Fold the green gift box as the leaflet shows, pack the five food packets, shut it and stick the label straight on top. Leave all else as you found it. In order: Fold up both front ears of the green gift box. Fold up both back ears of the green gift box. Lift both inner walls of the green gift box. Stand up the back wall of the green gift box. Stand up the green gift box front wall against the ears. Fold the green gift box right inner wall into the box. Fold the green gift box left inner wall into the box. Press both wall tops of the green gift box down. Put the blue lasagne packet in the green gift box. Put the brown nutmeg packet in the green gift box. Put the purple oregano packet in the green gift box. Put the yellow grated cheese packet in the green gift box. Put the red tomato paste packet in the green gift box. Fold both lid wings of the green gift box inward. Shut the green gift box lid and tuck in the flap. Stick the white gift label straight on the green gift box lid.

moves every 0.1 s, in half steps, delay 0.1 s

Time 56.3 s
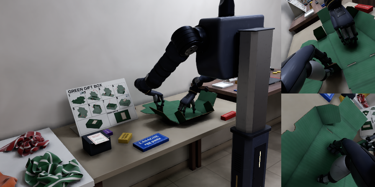C516 R573658653503600504415505447080t515499624i521594625m504594625r488595622l472596607e660573657 L527645661518598488418508443002t515462625i523446626m506445625r491460566l479461560e516579584

Lt500499500i500501500m500500499
Lt501489496i499505498m500503498r500499498l500499499
Lt502478490i498509495m499508495r500500497l501500497
Lt503472486i497514493m499512493l501500497
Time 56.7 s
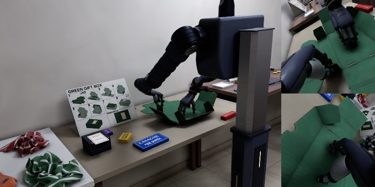C516 R573658653503600504415505447080t515499624i521594625m504594625r488595622l472596607e660573657 L527645661518598488418508443000t515461624i524447626m506446625r490460565l479461559e516579584

Lt503474487r500500497l501500497
Lt503474488m499512494r500500497l501500497
L498500500500500498500r499500497
Li494513494r499500497l500500498
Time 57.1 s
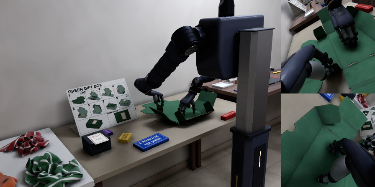C516 R573658653503600504415505447080t515499624i521594625m504594625r488595622l472596607e660573657 L527646661518598488418508443000t516460624i526448625m506447624r491460561l480461555e516579584

hold
L499500502500500500500i495514494r500499497l500499498
Rm500509502 L501498498507500504500
L506496490515500511500
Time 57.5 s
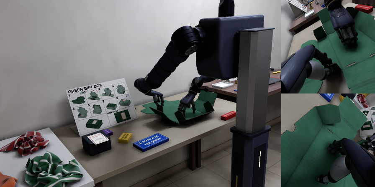C516 R573658653503600504415505447080t515499624i521594625m504594625r488595622l472596607e660573657 L527645660518598488418509443000t515460624i524448625m506447625r490460558l479460553e516579584

L510494483520500514500r500499499l500499499
L514494480522500515500
Rm499509502 L517494477522500515500
L519494475520500514500t504473487r500499499l500499499
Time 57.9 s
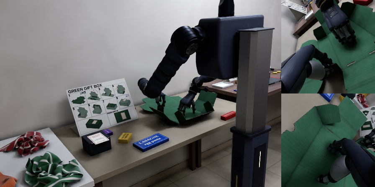C516 R573658653503600504415505447080t515499624i521594625m505595625r488595622l472596607e660573657 L529644657507600504418508444000t515460624i524448625m506447624r490459557l479459552e513588570

Rm498508502 L522496472519500512500
L524498471519502512500
Rm497505502 L526502471517502510500m499510494r499499499
Rm496504502 L528506471512500507500
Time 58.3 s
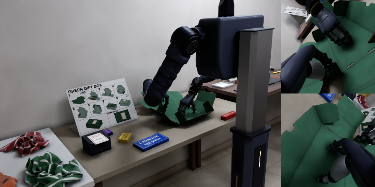C516 R573658652503600504416505447082t515499624i521594625m506598625r488595622l472596607e660573657 L532644652497598519417508445000t515460624i524447626m506448624r490458556l478458551e513595555

Rm496503502 L527512469508500506500
Rm495502502 L527518469507502504500t505473487i495515492m500510495
Rm495501503 L526526471504502501500
Rm495500503 L522530474500502500500
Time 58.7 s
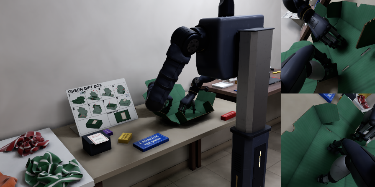C516 R573658652503600503416505447082t515499624i521594625m505598625r488595622l472596607e660573657 L537646646492596527416508446000t512459624i520447625m505448624r490457556l478458551e515598545

L518532479
Rm496500502 L515532484498500499500
Rm496499502 L511532487498500499500t509474488i503516493
L506528490
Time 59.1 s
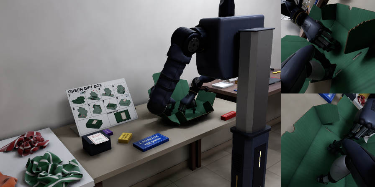C516 R573658652503600503416504446082t515499624i521594625m504597626r488595622l472596607e660573657 L540650642491595529416509446000t512459623i517446625m505447624r490457556l478458551e517600540

Rm496498502 L503522495
hold
Rm496498502
R508524508m496497502
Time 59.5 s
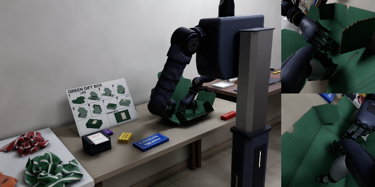C516 R573658652503600503416505446081t515499624i521594625m504597625r488595622l472596607e660573657 L541652641491595529416509446000t516460624i525447625m506448624r490457556l478458551e517600539

R508520508t500504500i500497500m498497501r500497500l500497501
R508496506t500512500i500488500m500489500r500489500l500489503
R511464501504504491500t500513500i500488500m500488500r500489500l500491502
R515442478504508499500t500512500i500489500m501489500r500489500l500492501
R528438448505510505500t500504500i500495500m501489500r500495500l500495500 Lt503474488i494517493m500508496
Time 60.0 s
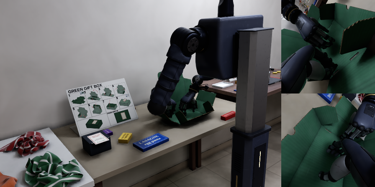C516 R575653651506600505415508448058t515511624i521582625m504586625r488584622l472586609e661571658 L541652642492595529416509446000t516460624i525447625m506448624r490457555l478458551e517600539

R539450423504514507500t500503500i500496500m500495500r500495500l500495500
R545462407505516511500t500498500i500499500
R545476400505516511500t500506499i500496499m500499499l500498500
R545488398502512508500t500502500i500499500m500497500
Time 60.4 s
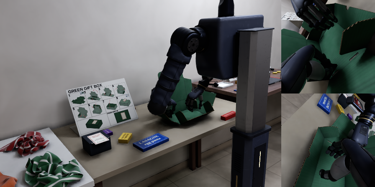C516 R583642633499600509410503457050t515514624i521578625m504580626r488578622l472580609e676567656 L541652641492596528416509446000t515459624i519447626m507448624r490457555l478458551e517600539

R542504401501508506500t500505500i500497500m500498500
R537518408t500499500i500501500
R529536425i500501500
R520554446500500500500
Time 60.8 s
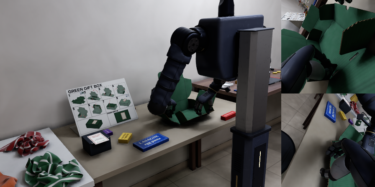C516 R592644612496599510407500462044t515518624i521576625m504577625r488578622l472579609e687574645 L541652641492596528416509446000t515459624i519447626m507448624r490457555l478458551e517600539

R508568475
R496568499
R486536520
R477496532
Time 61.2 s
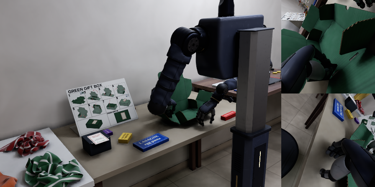C516 R593658608496599510407500462046t515516624i521577625m504577625r488578622l472579609e687580638 L541652641492596528416509446000t515459624i519447626m507448624r490457555l478458551e517600539

R473474540 Lt503475488i500517492
R472470544 L501510498500500500500
R474478544e476482535 L505512495515500511500
R475488541l496502500 L506514490532500523500t504474488i503518492
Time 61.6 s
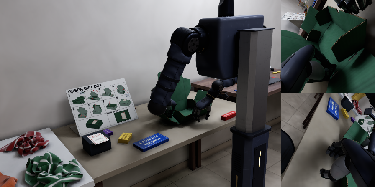C516 R587652616495599510408499462046t515516624i521577625m504577625r488578622l475578609e683578643 L541652641490595531416508446000t514460624i517447625m506448624r490457555l478458551e517600539

R478494536l495502500 L507516488543502531500
R480496530l495502500 L509516487545502532500
R488498517 L510516489545500532500i500516492m499509495
Rl496502500 L510516491545500530500
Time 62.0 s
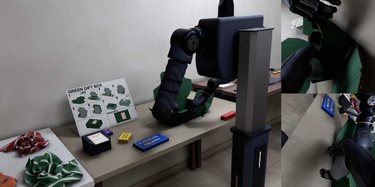C516 R583651623496599510407500462046t515516624i521577625m504577625r488578622l473579609e679576648 L541654640471576558415506448000t515460624i521447626m507448625r490457555l478458551e522602527

L508512492530502520500t501474488i497514494
Li494510495
Lt498472487i494511495
Li496513494
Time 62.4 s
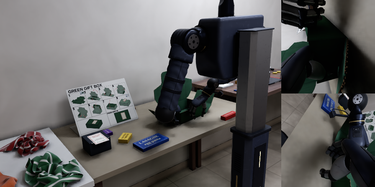C516 R583651623496599510407500462046t515516624i521577625m504577625r488578622l472580609e679575649 L542654641464562569414506449000t517460624i525447625m507449624r490457555l478458551e525603521

hold
R503498503
R529490507l498501500
R561480514498500500500l498500500
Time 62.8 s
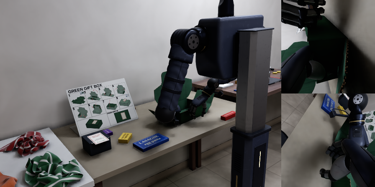C516 R584650623496599510407500462046t515516624i521577625m504577625r488578622l471581609e679575649 L542654640464563569414506449000t517460624i525447625m507449624r490457555l478458551e525603521

R589476526494500501500l500499500
R598476540492500502500l502499500
R585480545490500502500
R568484541492500502500
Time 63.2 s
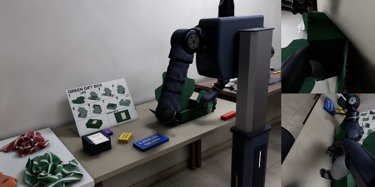C516 R603645629494600506408497462046t515516624i521577625m504577625r488578622l472580609e694561649 L542654640464562569414506450000t517460624i525448625m507448625r490457555l478458551e525603521

R561486539492500502500e527430508
R561488537492500502500e529440499
R557488538494500501500e538464478
R556488536494500501500e541478467
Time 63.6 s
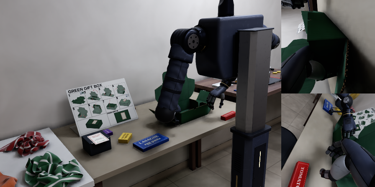C516 R617642638492600501407493463046t515516624i521577625m504577625r488578622l472580609e701546650 L542654640464562569414506450000t517460624i525448625m507448625r490457555l478458551e525603521

R563488540495498503500e541476465
R575486556493496506500
R584484572491494506500
R582486581494492510500
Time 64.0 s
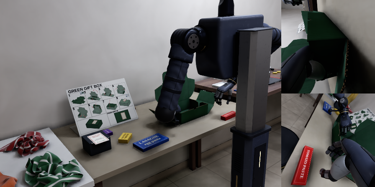C516 R632639648489599496408489461046t515516624i521577625m504577625r488578622l472580609e710540643 L542654640464562569414506450000t517460624i525448625m507448625r490457555l478458551e525602521

R568490584495492512500
R540500589493490512500
R506512591491488515500
R473522593492488516500
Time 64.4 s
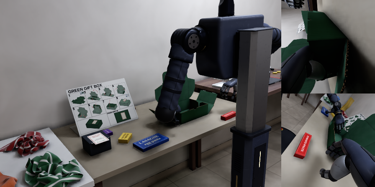C516 R644638667480598490413478456046t515516624i521577625m504577625r488578622l472580609e710540642 L542654640464562569414506450000t517460624i525448625m507448625r490457555l478458551e525602521

R454528590491486515500
R447528577491488513500
R446526567492490510500e395576534
R448522558494492510500e390566529
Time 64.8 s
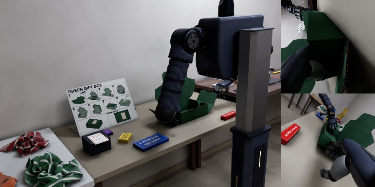C516 R635643685470593481421464451046t515516624i521577625m504577625r488578622l472580609e693557652 L542654640464562569414506450000t517460624i525448625m507448625r490457555l478458551e525602521

R444520549e387550528
R444516541499498502500e384532524
R465510523
hold
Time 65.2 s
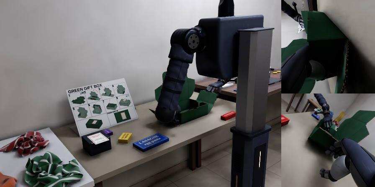C516 R623646694465591477425458449046t515516624i521577625m504577625r488578622l472580609e668569658 L542654640464562569414506450000t517460624i525448625m507448625r490457555l478458551e525603521

R500502502
hold
R495500497
R469490481498498500500
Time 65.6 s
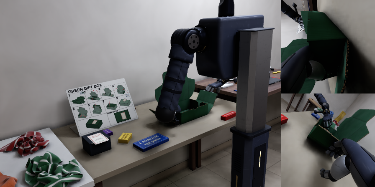C516 R623647695466591477424459449046t515516624i521577625m504577625r488578622l472580609e664569658 L542654640464562569414506450000t517460624i525448625m507448625r490457555l478458551e525603521

R441480463497496503500
R429474454497498505500
R430474451496498507500e531492492
R438476456494498510500
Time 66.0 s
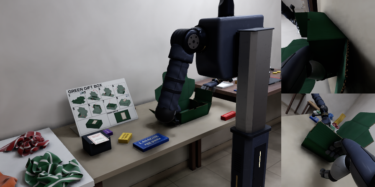C516 R610642687464590475426456448046t515516624i521577625m504577625r488578622l472580609e672568657 L542654640464562569414506450000t517460624i525448625m507448625r490457555l478458551e525603521

R445482462491500513500
R448492465489500515500e488528486
R450500465489500515500e481536482 Lt498473487
R457502469492500510500e485532481
